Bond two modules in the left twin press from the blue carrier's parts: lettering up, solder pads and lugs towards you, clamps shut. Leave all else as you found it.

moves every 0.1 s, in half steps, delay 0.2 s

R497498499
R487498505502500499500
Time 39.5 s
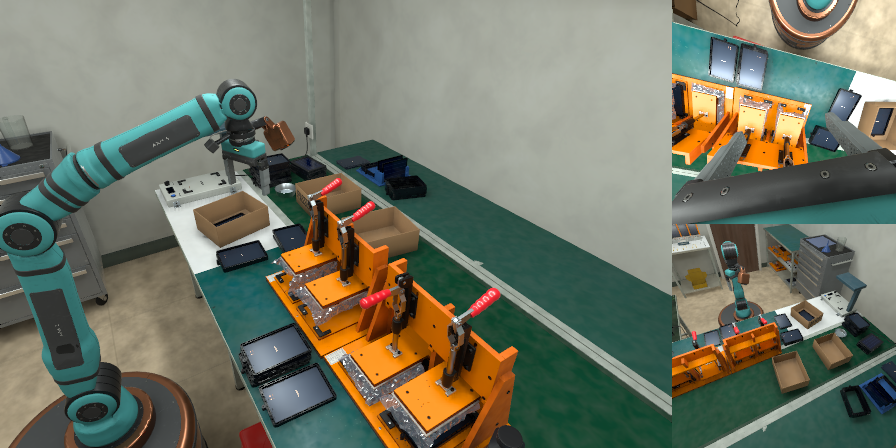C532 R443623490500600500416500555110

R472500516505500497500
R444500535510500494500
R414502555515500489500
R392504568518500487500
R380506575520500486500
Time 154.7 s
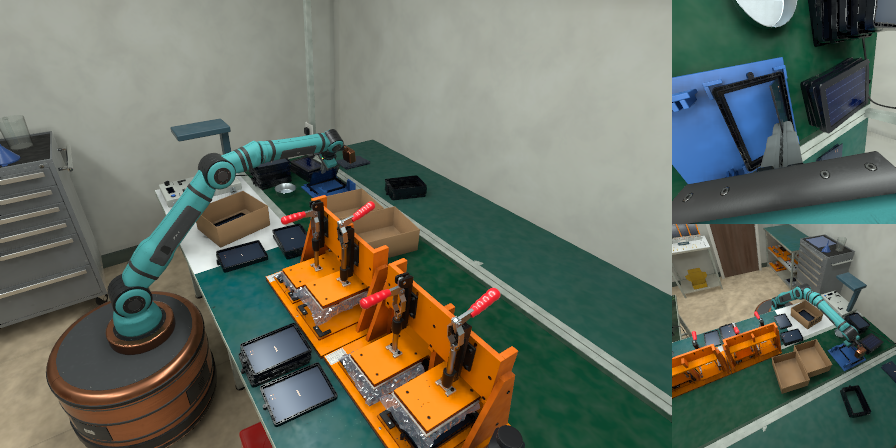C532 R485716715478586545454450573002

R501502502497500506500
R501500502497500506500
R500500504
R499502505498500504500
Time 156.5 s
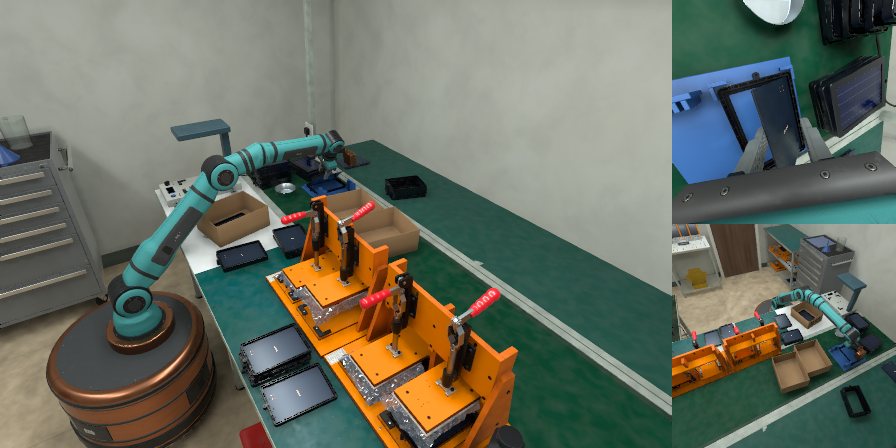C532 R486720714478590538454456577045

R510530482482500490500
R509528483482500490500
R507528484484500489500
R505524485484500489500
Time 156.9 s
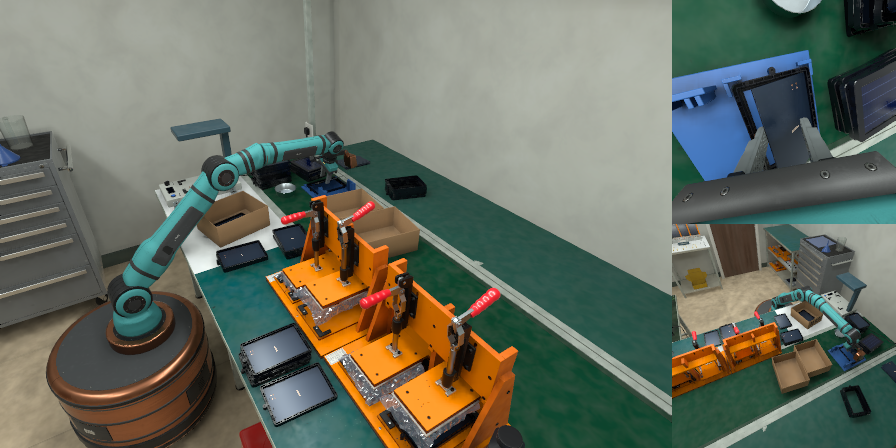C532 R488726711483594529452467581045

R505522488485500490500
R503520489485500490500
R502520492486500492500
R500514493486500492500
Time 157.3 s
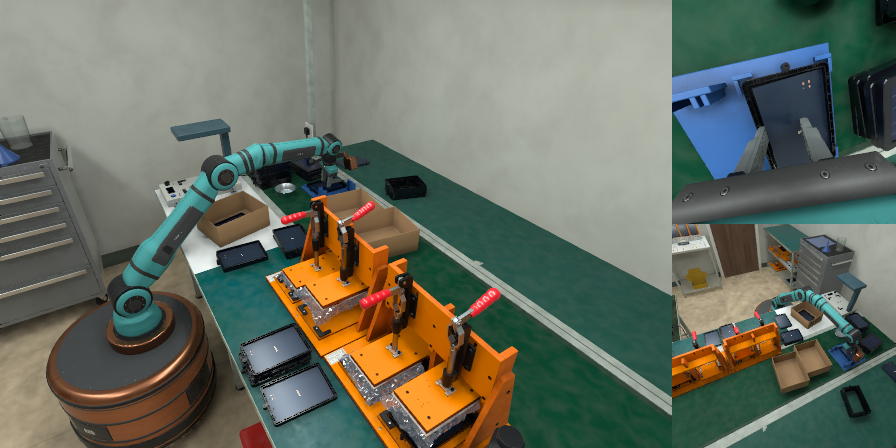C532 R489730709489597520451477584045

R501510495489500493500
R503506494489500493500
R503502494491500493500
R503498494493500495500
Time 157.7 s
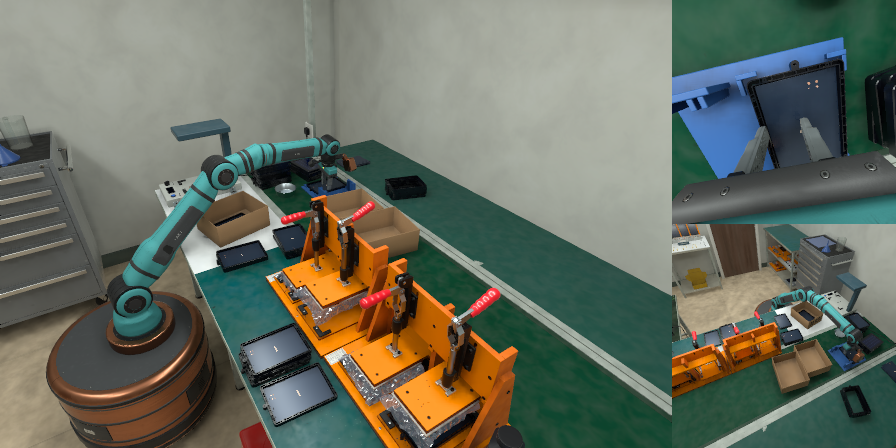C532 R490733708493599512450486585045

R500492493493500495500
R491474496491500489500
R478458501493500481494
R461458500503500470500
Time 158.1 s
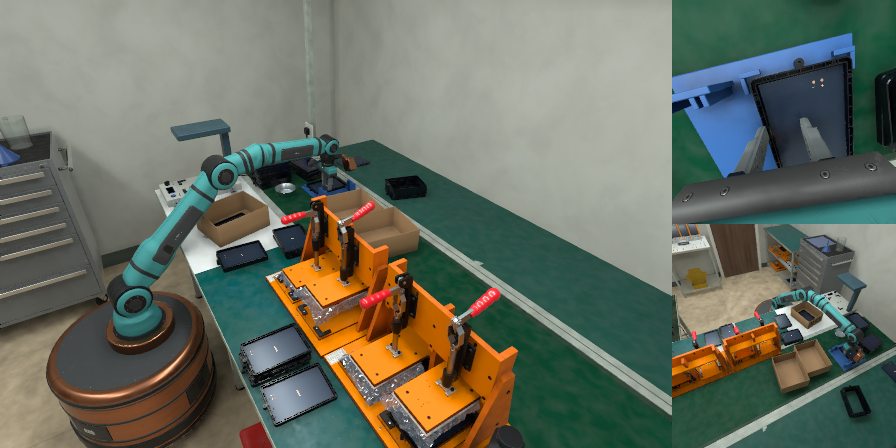C532 R491734707496600507449492586045

R448472494513500462495
R440488484522500459500
R435494485526500457496
R436496482526500457500
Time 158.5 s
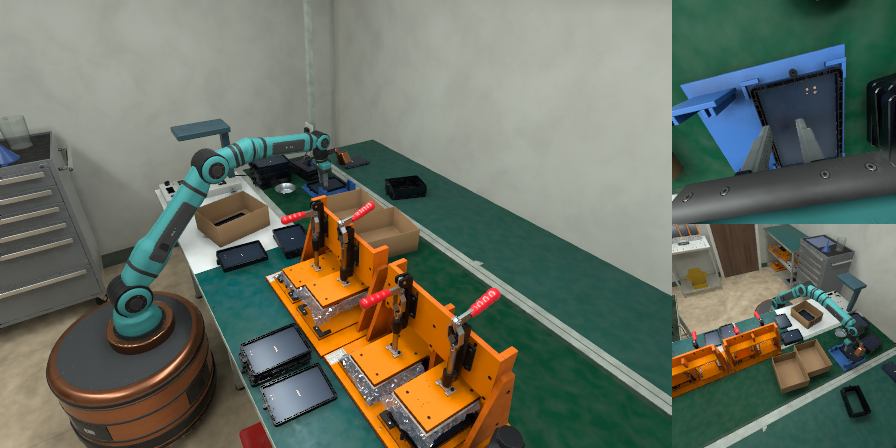C532 R486729708510599507449499586034

R437496484524500458497
R443496485523500464500
R451494487520500470500
R463494489515500478500
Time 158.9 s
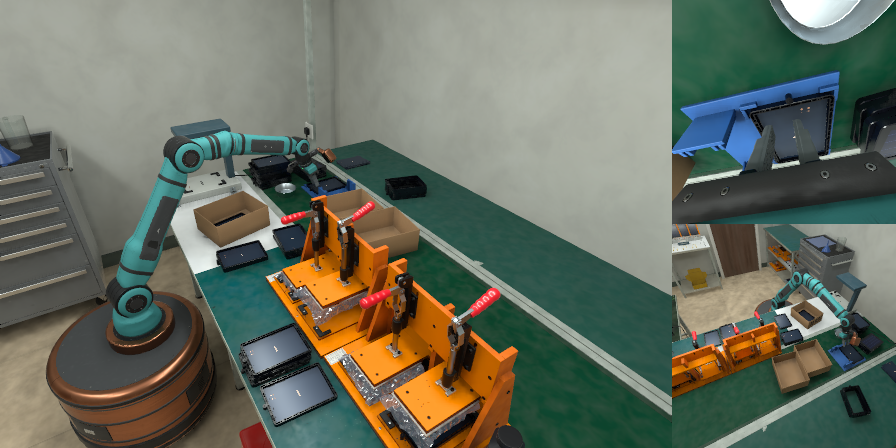C532 R475729705534592520449500586027

R474496492511500484500
R484498496506500490500
R491496496503500494500
hold
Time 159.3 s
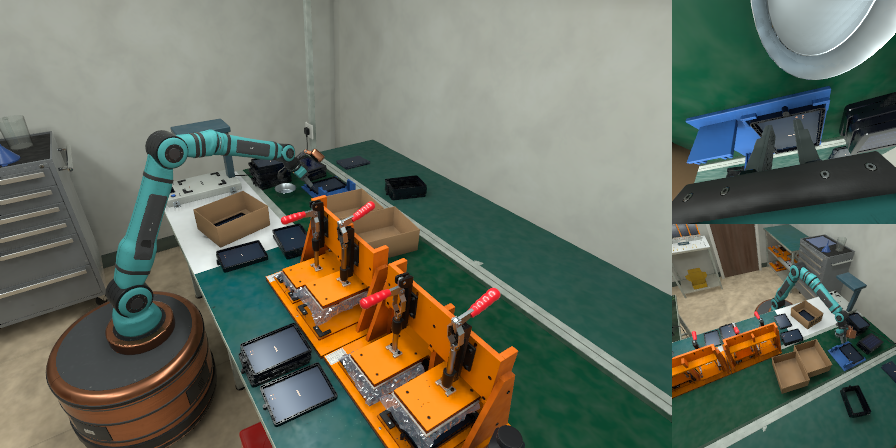C532 R469728704547584528449500586027

hold
hold
hold
hold
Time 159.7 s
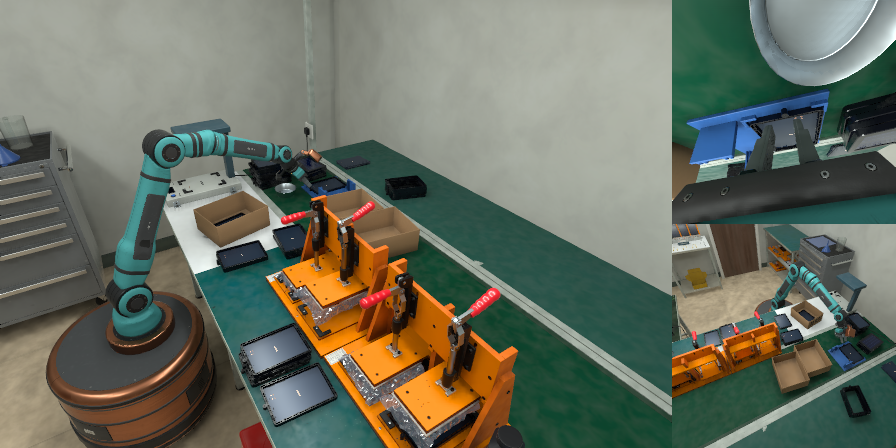C532 R467728704549582529449500586027

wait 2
R499510498
R500524500
R501538502
R502542503
R505534504
R507520505
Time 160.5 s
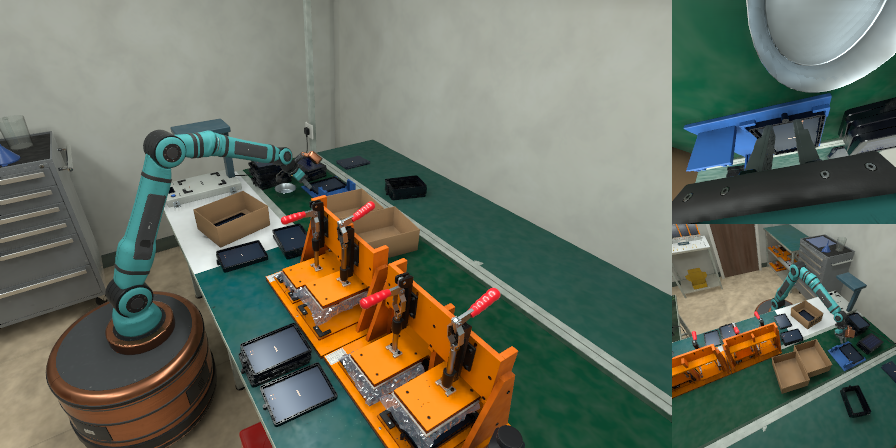C532 R468732704549582529449500586027

R507508505
R506502503
hold
hold
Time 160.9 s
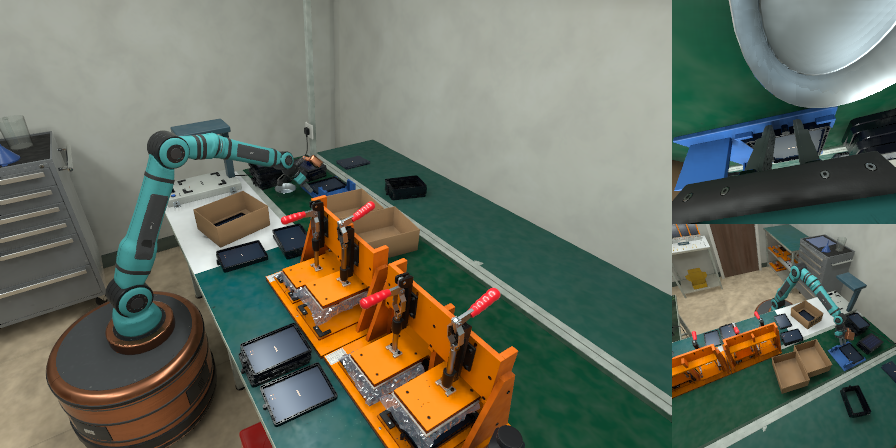C532 R469736705549582529449500586027

hold
R501498497500500500473
hold
hold
hold
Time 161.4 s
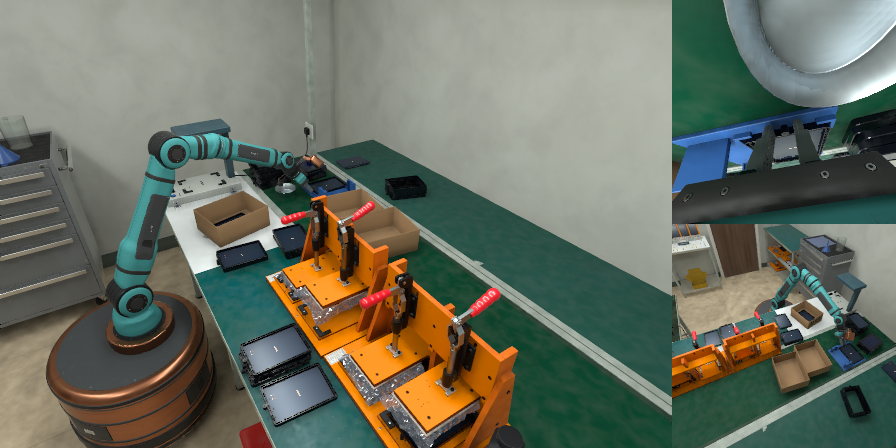C532 R469737705549582529449500586024

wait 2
R498490497
R493476495
R476448491
R455422482502500499500
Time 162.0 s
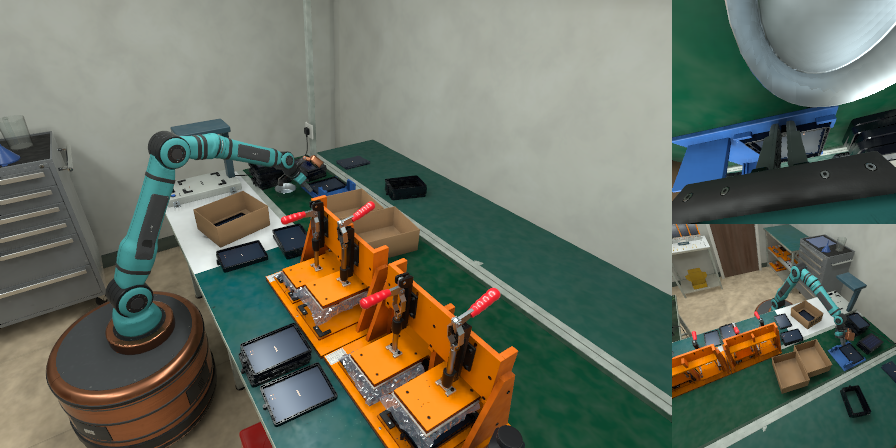C532 R469736705549582529449500586010

R430410467
R411412448
R405422428
R403434411
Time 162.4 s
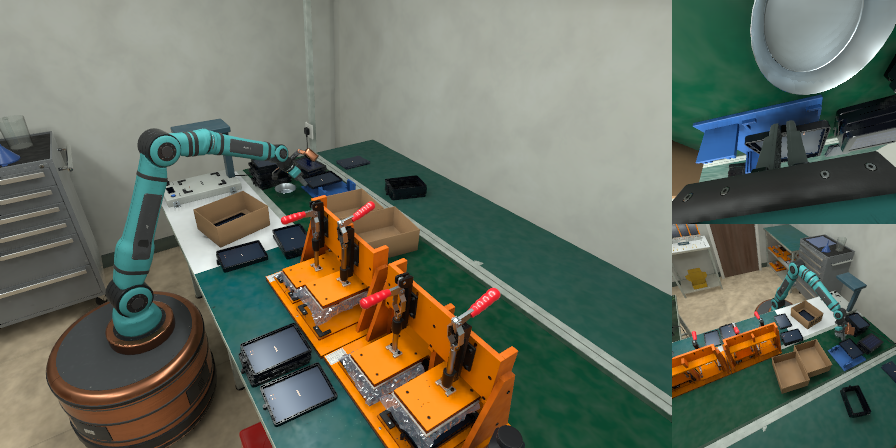C532 R461725702549582529449500586010

R409446396
R417456386
R424464378
R431468374
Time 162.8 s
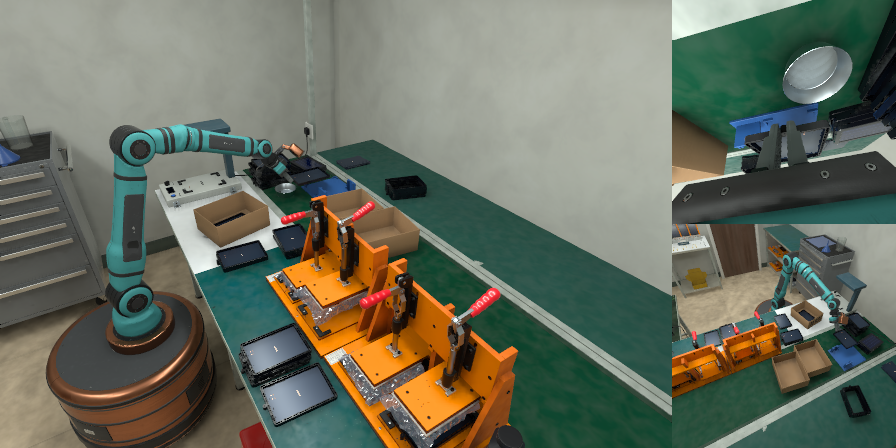C532 R446715688550582530449500586010

R433472370
R435476366
R439480364
R443482364
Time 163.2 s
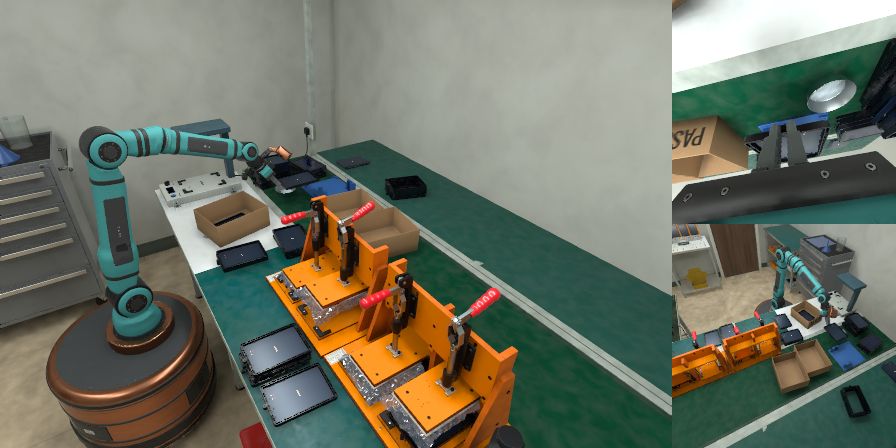C532 R434710667549582530449500586009

R447484362
R450486363
R453490361
R455492360
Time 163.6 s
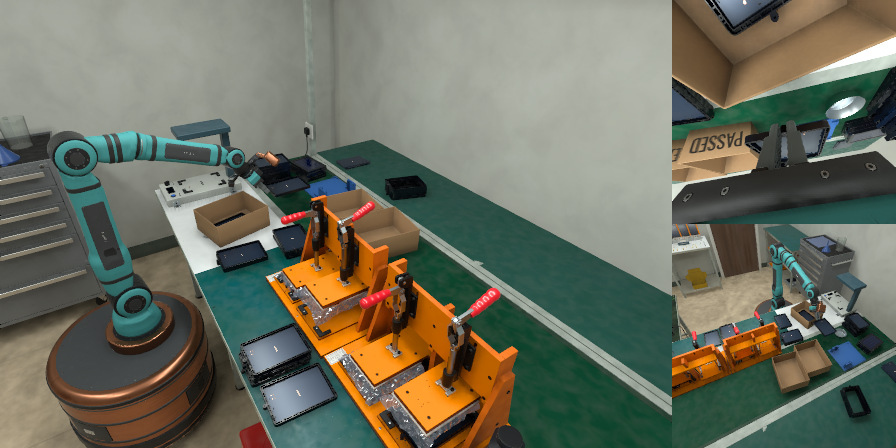C532 R424707645549582530449499586009

R458494358
R463496357
R464498356
R469500356
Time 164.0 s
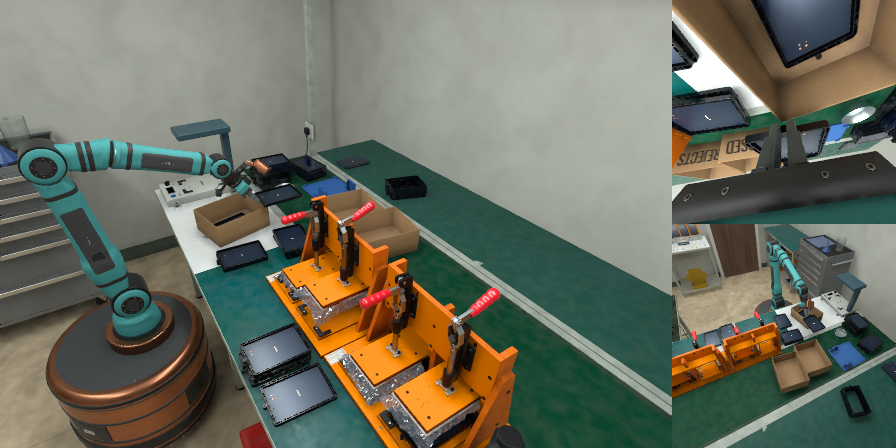C532 R417706622549582530449499586009

R472500354
R475502355
R480504354
R484508354
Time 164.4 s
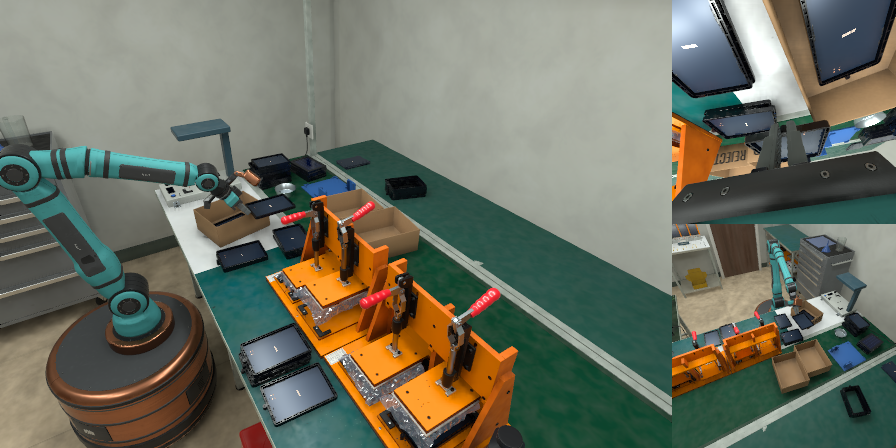C532 R412707598549582530449499586009

R488508354
R492510352
R496510354
R498512355
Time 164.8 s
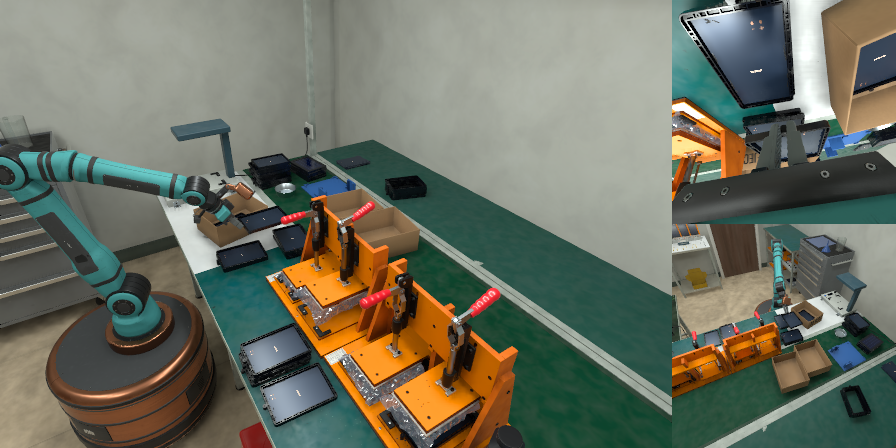C532 R409708574549582530449499586009

R501514356
R505514354
R511516352
R512516351
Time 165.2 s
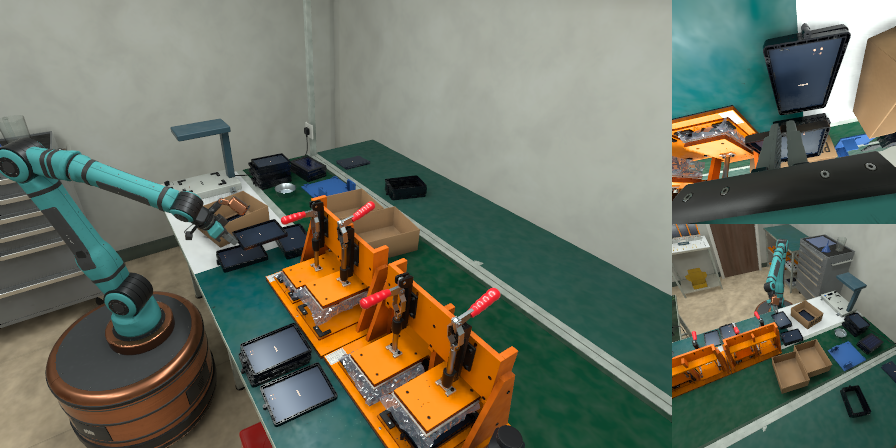C532 R408711551549582530449499586009

R517516351
R520516352
R524516351
R527518352
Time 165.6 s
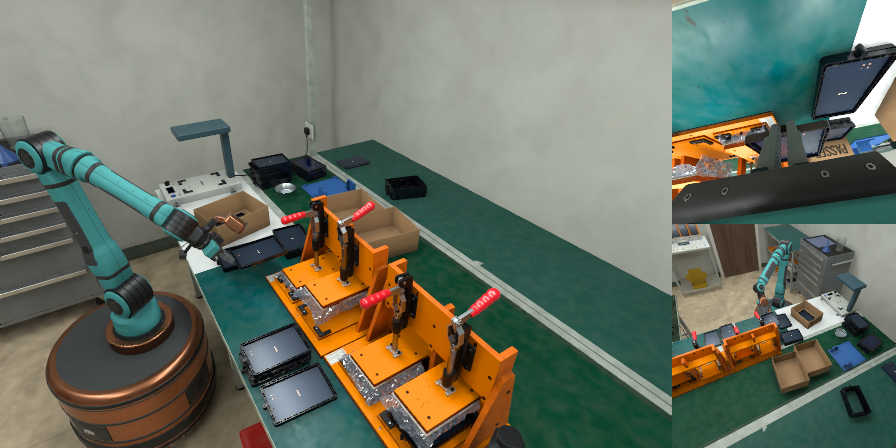C532 R410713527549582530449499586009

R532516354
R533518355
R538518355
R541520356
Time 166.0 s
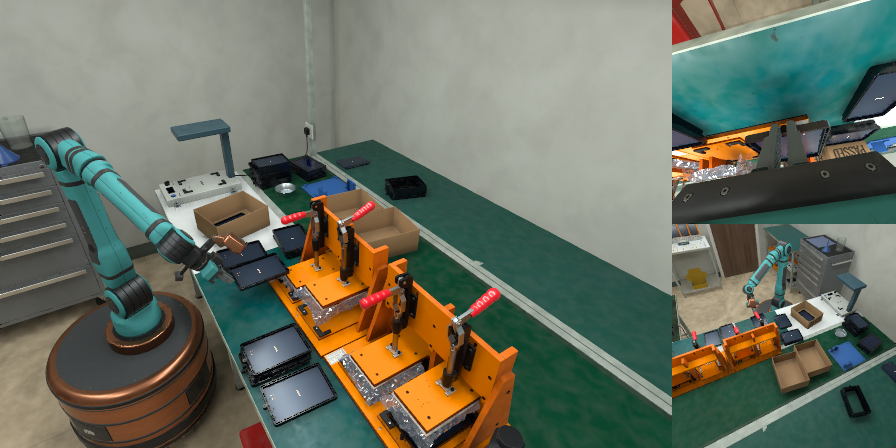C532 R414716503549582530449499586010

R544522358
R545522360
R547522363
R547520366
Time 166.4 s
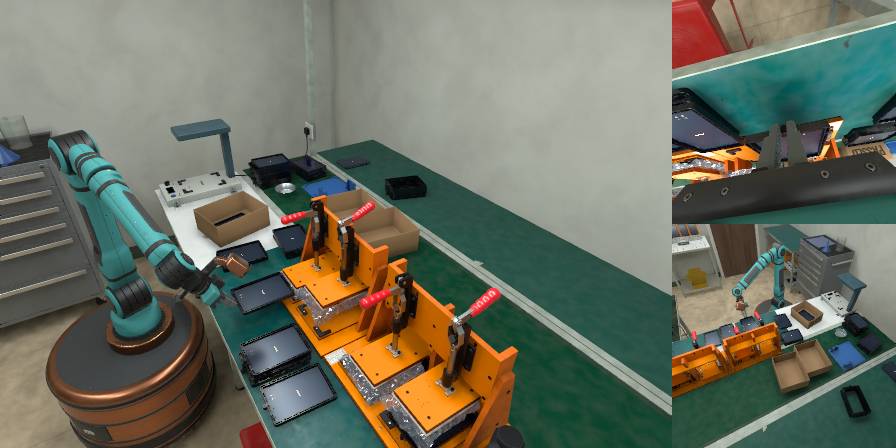C532 R421720480549582530449499586010

R544518381
R538514399
R527510424
R520506447
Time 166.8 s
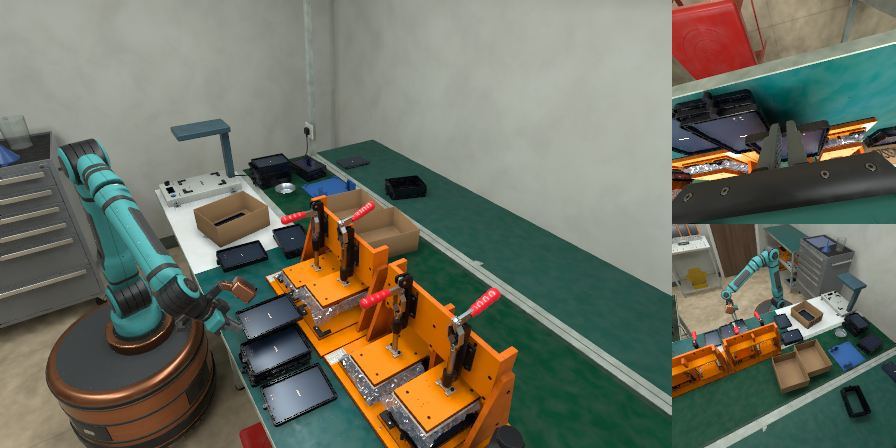C532 R429724458549582530449499586010

R510502466
R506502483
R502498492
hold
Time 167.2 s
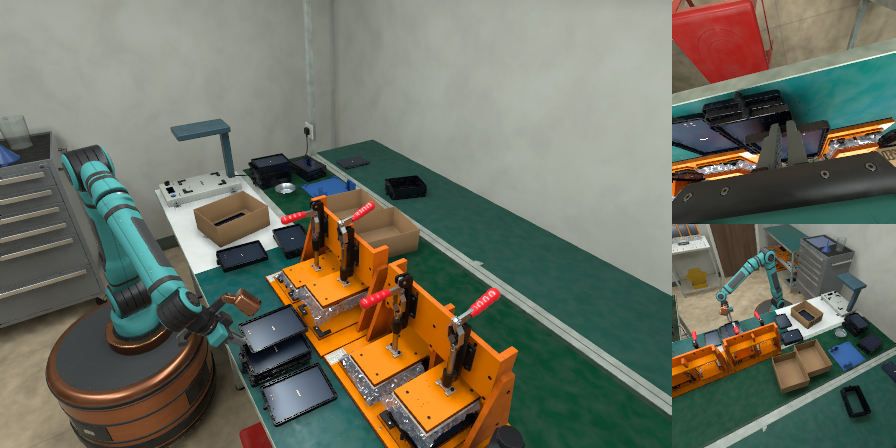C532 R432725449549582529449500586010

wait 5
R497496502
hold
hold
hold
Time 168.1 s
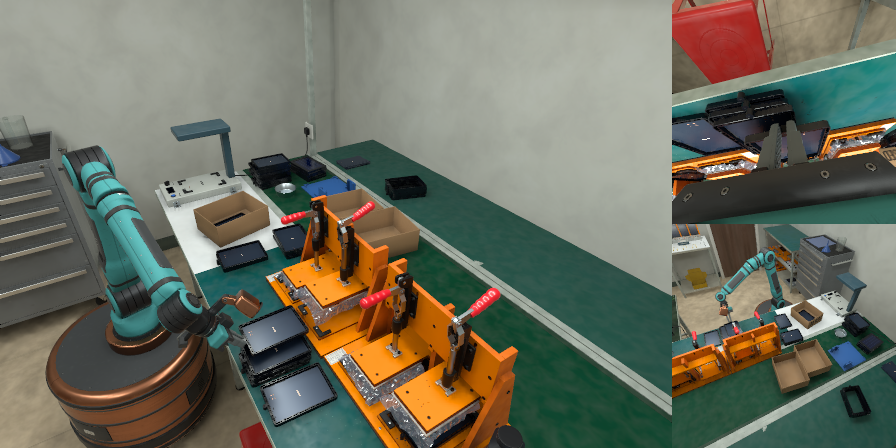C532 R432725449549582529449500586009

R511496510
R528496521
R557496538
R581494552501498497500
R600494564
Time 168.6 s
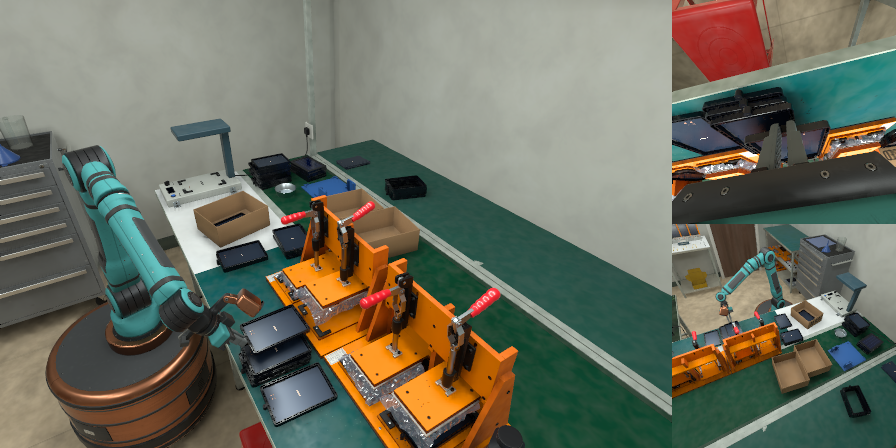C532 R434725450549582529449500586010

R606492570
R609492571
R610492572
R608498569499500498500
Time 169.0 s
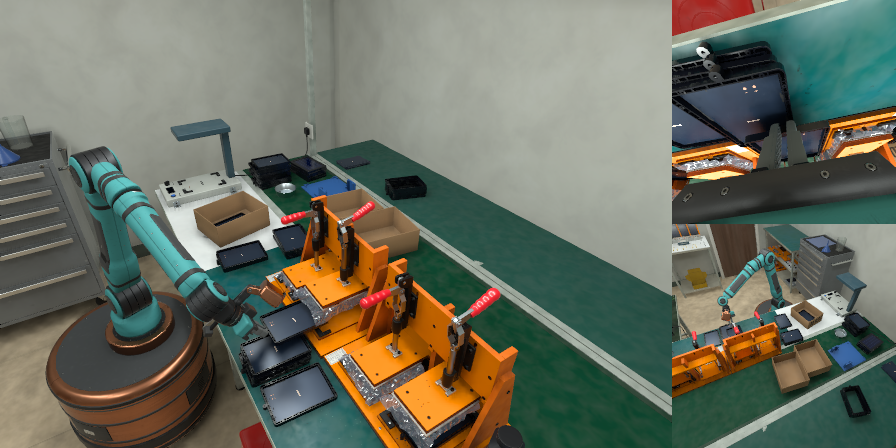C532 R449725459549582530448500586010

R601502566
R586506556496502498500
R570510545496502498500
R550508533496502498500
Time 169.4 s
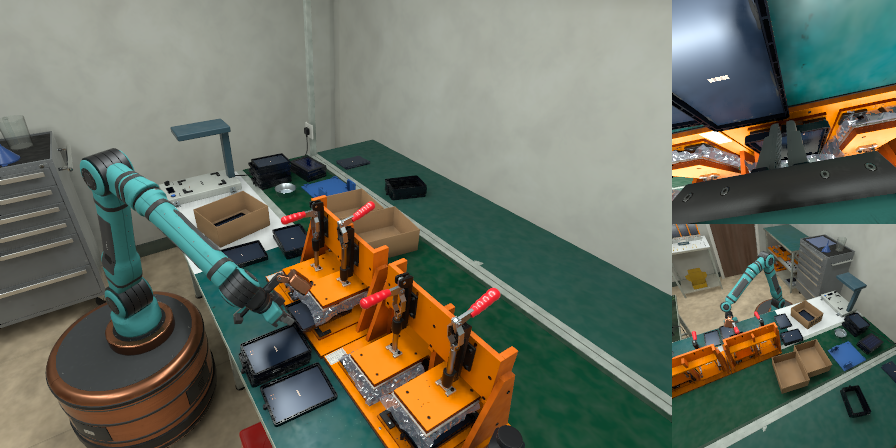C532 R467725470549582529448500586010

R535506524496500498500
R520504514
hold
R502498503
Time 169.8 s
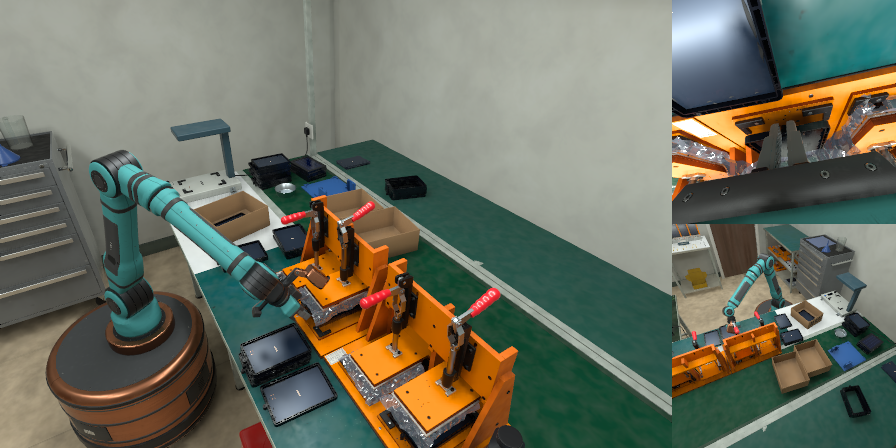C532 R478727477549583527449502586010

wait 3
R498496501
hold
hold
R497502499497502499500
R499508498496502500500
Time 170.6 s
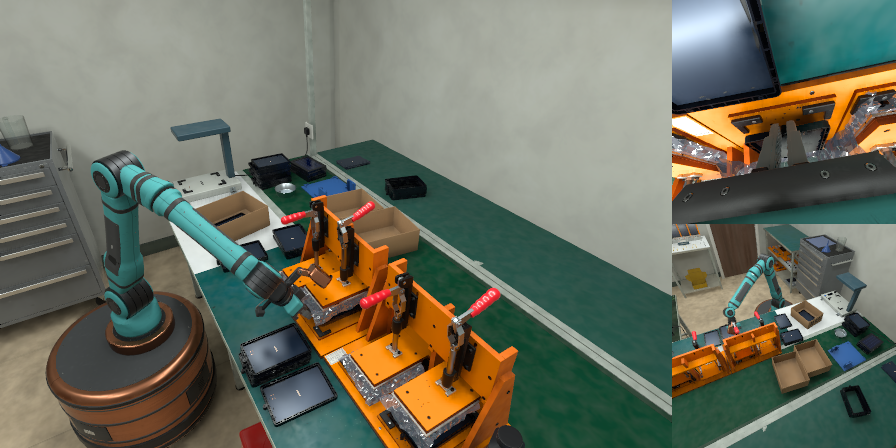C532 R479728478550583526449503586010

R499510498494502501500
R499508498496500500500
R497504499498496501500
R497502499504494502500
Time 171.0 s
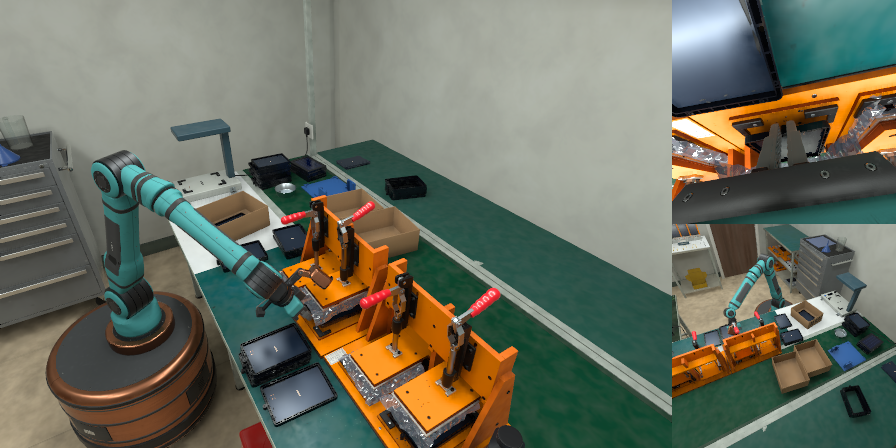C532 R479729477549584524450505586010

R498502501506496503500
R500502500509498504500
R501500502506500503500
R502500503
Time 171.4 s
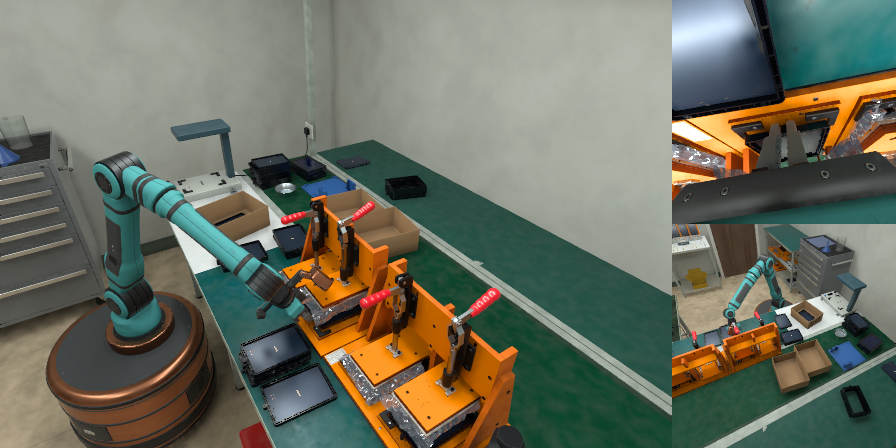C532 R479731477547584526448503585010

R503500505502502499500
R502502503502502496500
R501504502502502496500
R500506500504502495500
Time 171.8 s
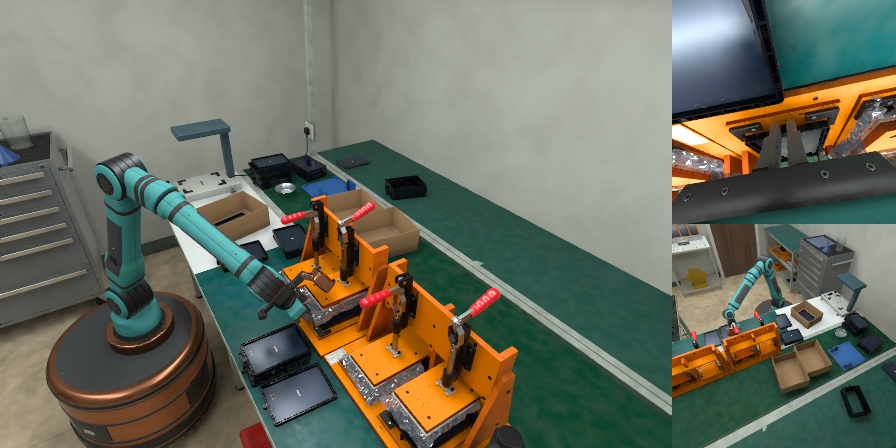C532 R480731478547584528448500586009

R498506501
R498504501502500496521
R497502502
hold
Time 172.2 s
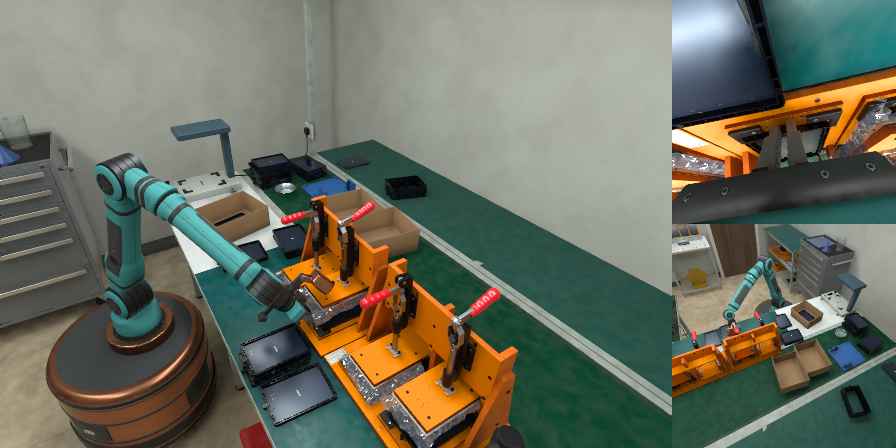C532 R480733478549582529449500586011

hold
hold
hold
R483488491
R468474482
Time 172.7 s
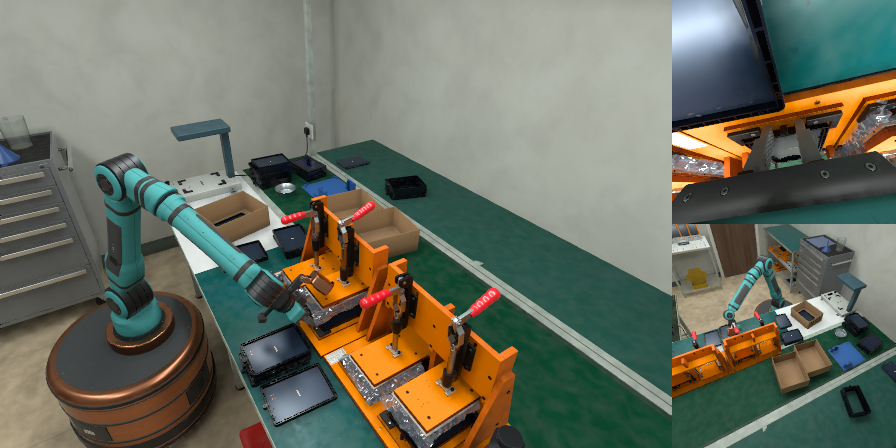C532 R480733478549582529449500586031

R444448468
R430424460500502500509
R437396463
R455374475498500501514
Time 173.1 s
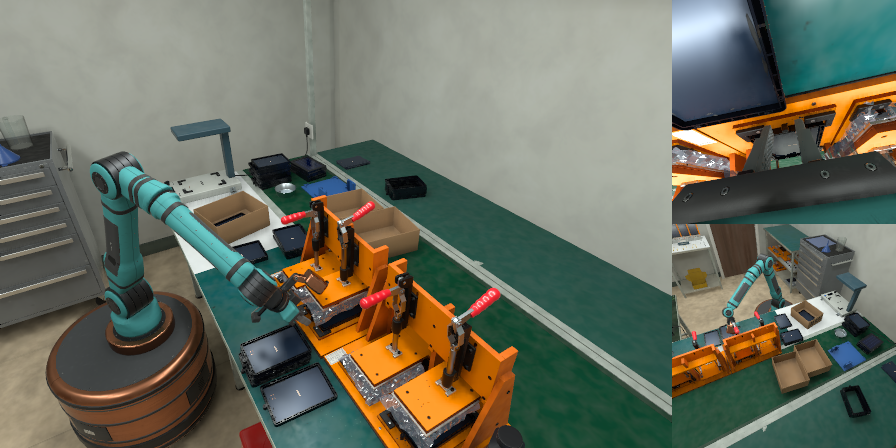C532 R475729474549582530449500586030

R477360488
R491356496500500500503
R502354503500500500500
R512354509
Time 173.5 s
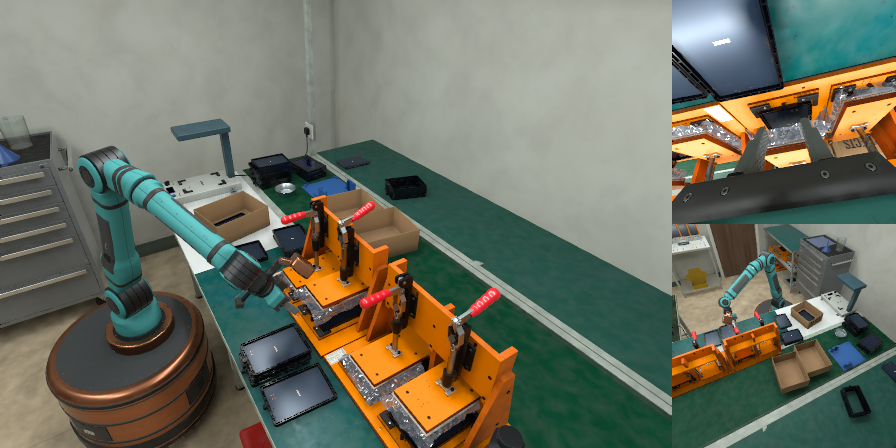C532 R468708470549582529449500586049

R524356516
R532358523
R540360528
R543362530
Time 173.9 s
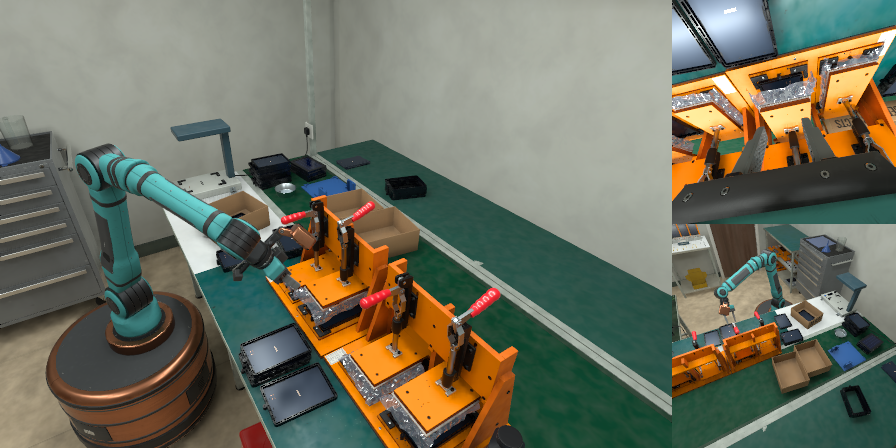C532 R470685472549582529449500586048

R546364531
R550366533
R555372535
R564378541
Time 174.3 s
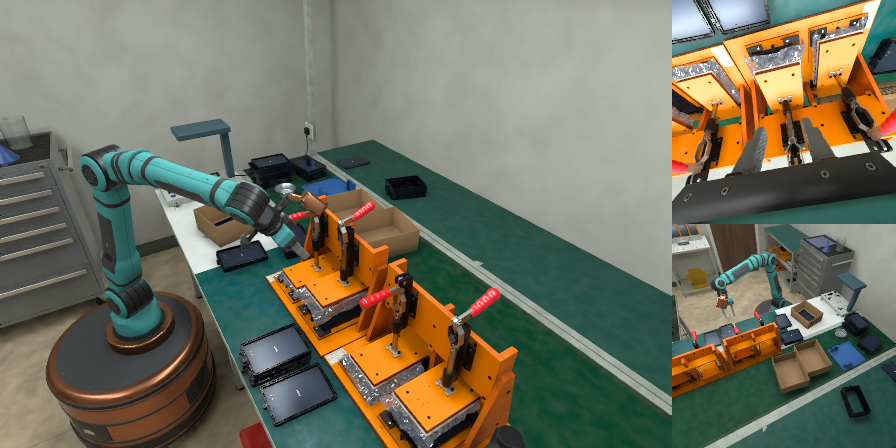C532 R478662476549582529449500586048

R579394551
R593414559
R607442567
R617466573
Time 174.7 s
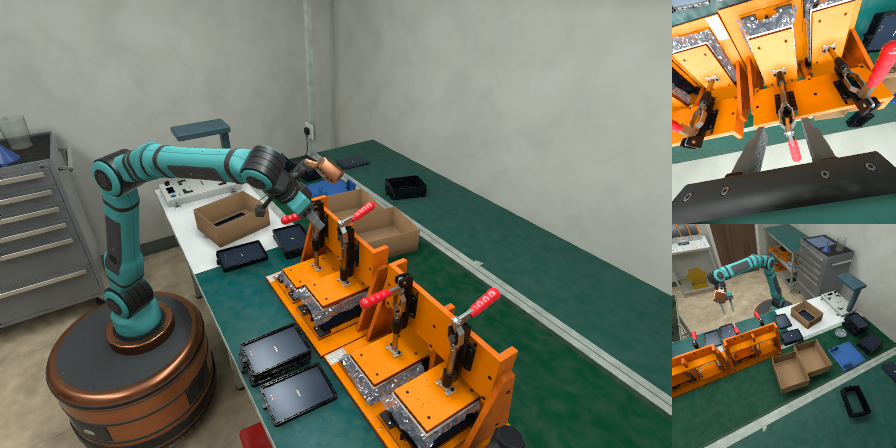C532 R489643483549582529449500586048

R621486575
R621504575
R614526572
R604546567
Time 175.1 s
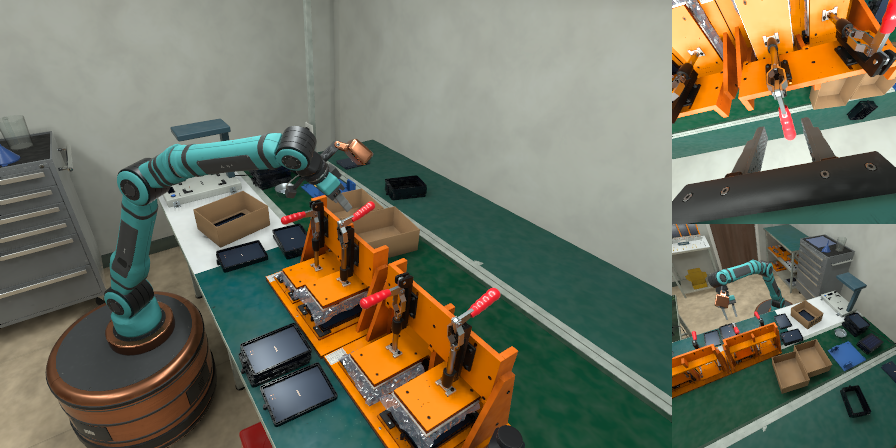C532 R509638494549583528449500586048

R580556550
R556554537
R531540521
R514522512
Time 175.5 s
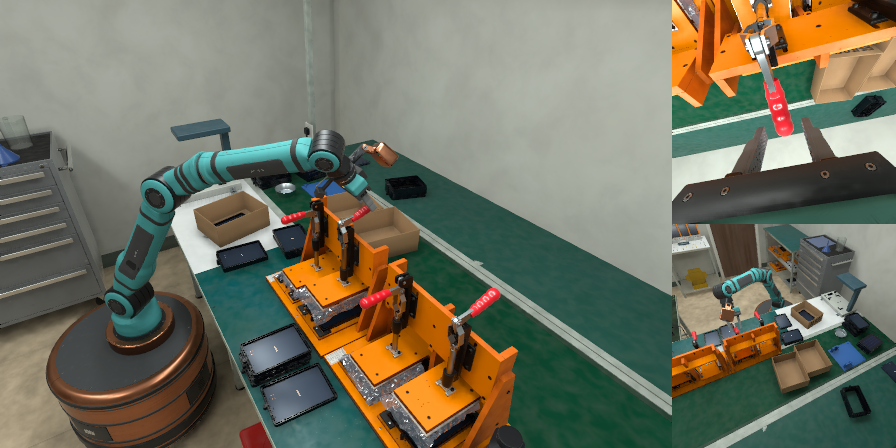C532 R526645504549582529449500586048

hold
R499502503
hold
R498498501500500500474
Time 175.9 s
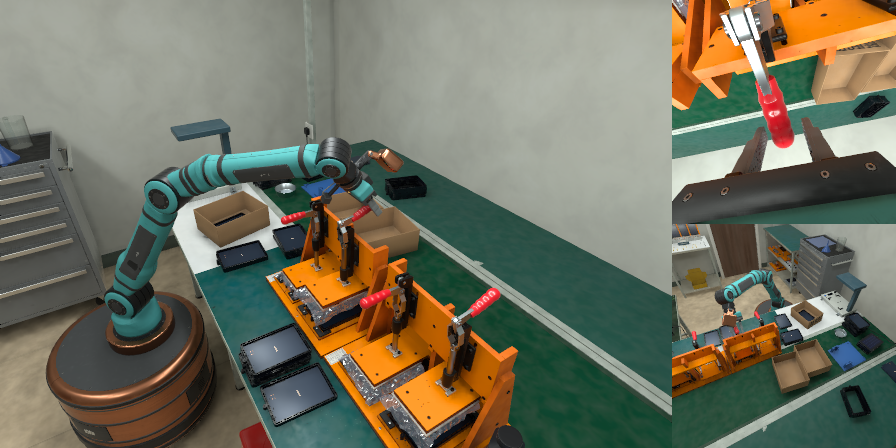C532 R529650506549582529449500586048

hold
hold
hold
hold
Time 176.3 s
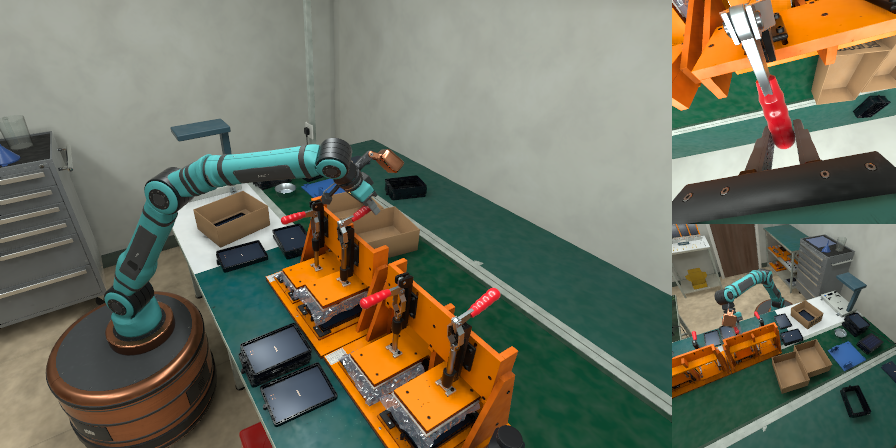C532 R529650506549582529449500586027

R497496502500500500495
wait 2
R488484495
R475468489
R454448476
R432434463
R412436452
R400450445500500500500
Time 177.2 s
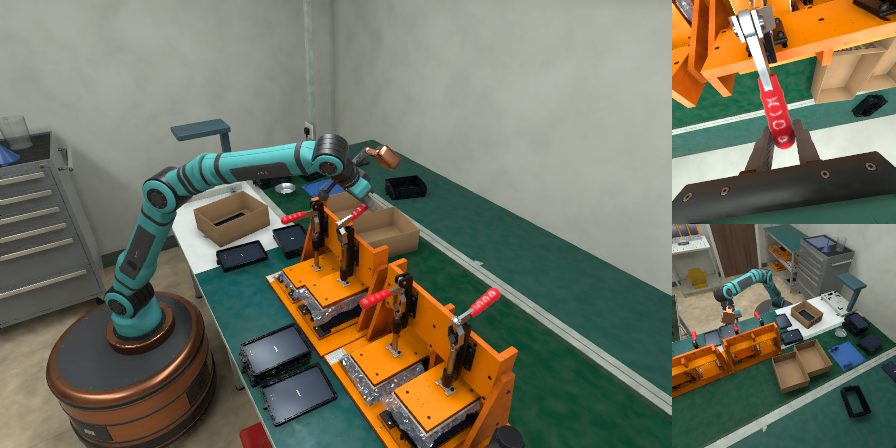C532 R526645504549582529449500586027

R395472439
R393494440
R396518441501500502505
R399538443
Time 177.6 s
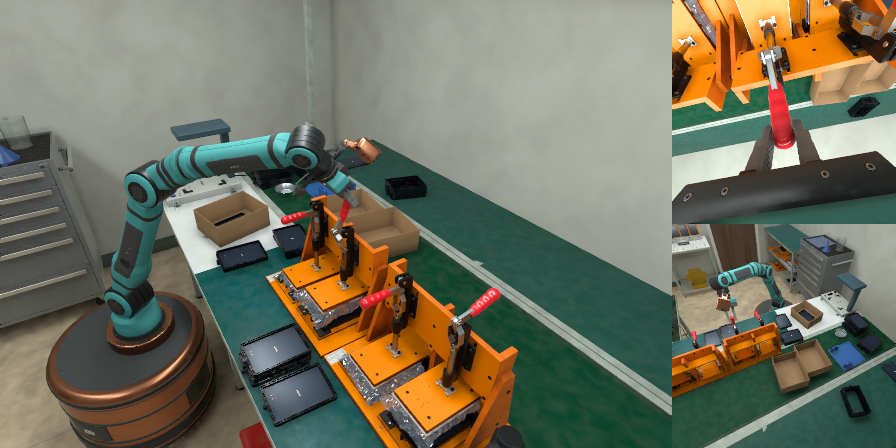C532 R510638495550582529449500586027

R409558447
R420574454
R435586464498500501500
R449592472
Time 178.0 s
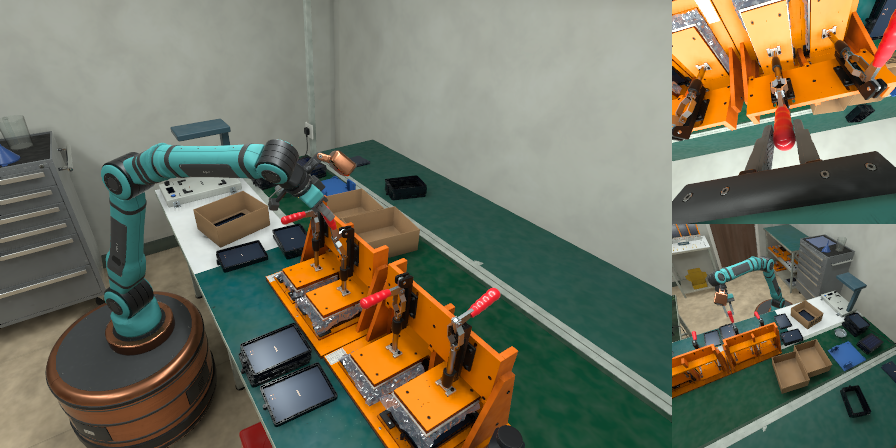C532 R494644486550581530449500586027

R466588481
R480578489
R491570496
R497564499
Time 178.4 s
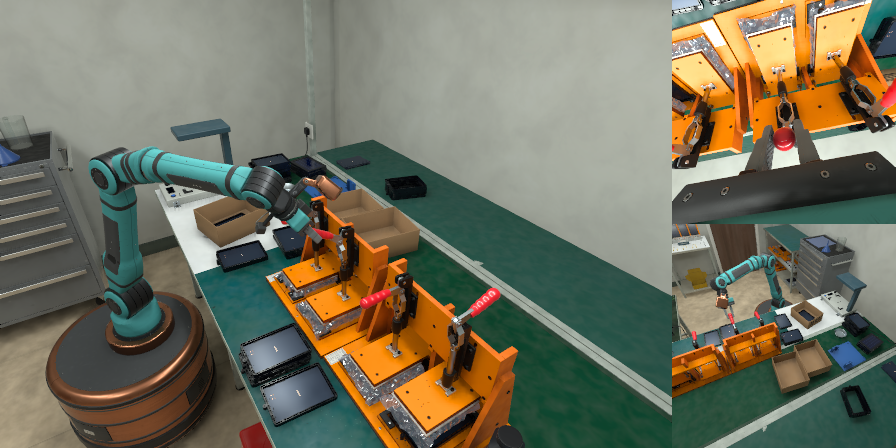C532 R486659481550582529449500586027

R502560503
R506552506
R506542506
R506530506
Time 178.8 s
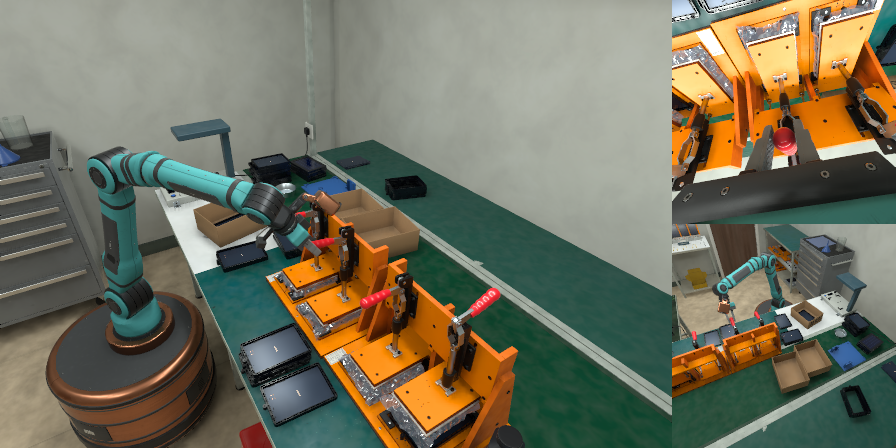C532 R486669481550582529449500586027

hold
R504514502498500501523
hold
hold
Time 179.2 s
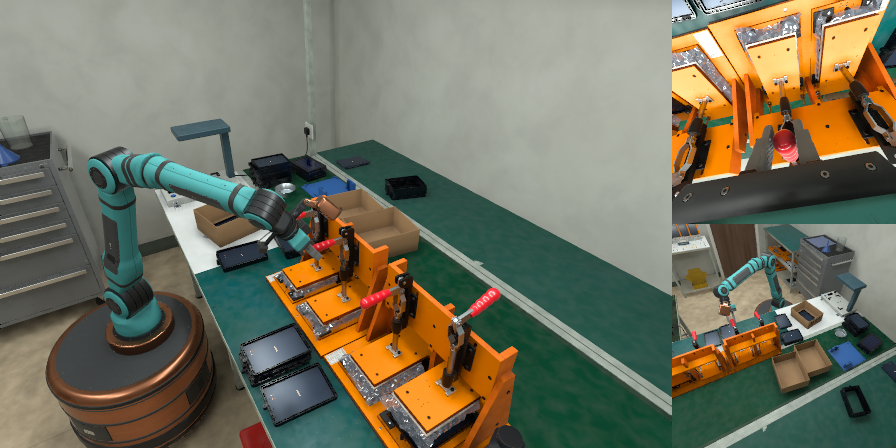C532 R486672481550582529449500586027

hold
hold
hold
hold
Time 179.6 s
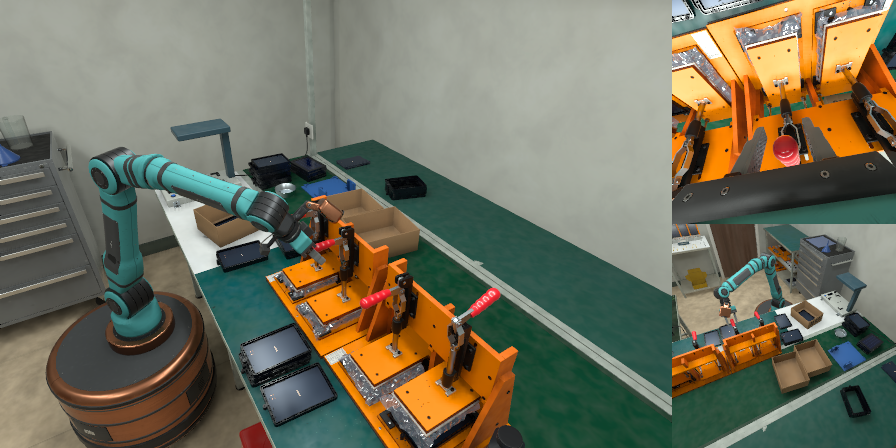C532 R487674482549582529449500586050

R488480495
R478460490
R460426479
R446402476
R442386492498500497500
